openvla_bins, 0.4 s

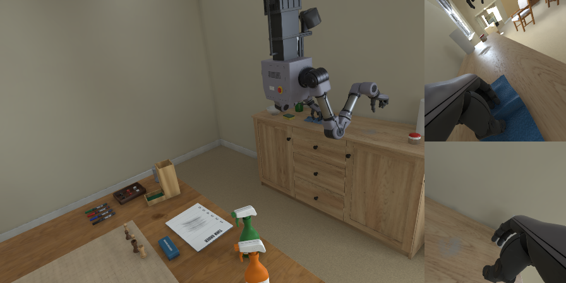R 1069 -215 1741, 29 80 53, 85 -47 24, 49, tips 15 15 124, 23 79 125, 5 79 125, -11 40 67, -27 38 60. L 900 -190 2322, 16 91 39, -66 -19 72, 30, tips 14 -22 124, 22 -67 125, 5 -67 125, -11 -40 66, -27 -38 59. Base. Camera 1737, -16 -91 -39

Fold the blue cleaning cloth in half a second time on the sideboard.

128 128 128 128 128 128 131 128 128 128 128 128 128 128 128 128 128 128 128 128 128 128 128 127 128 128 128 128 45 129 126 128 127 133 128 128 132 128 128 128 128 128 128 128 128 128 128
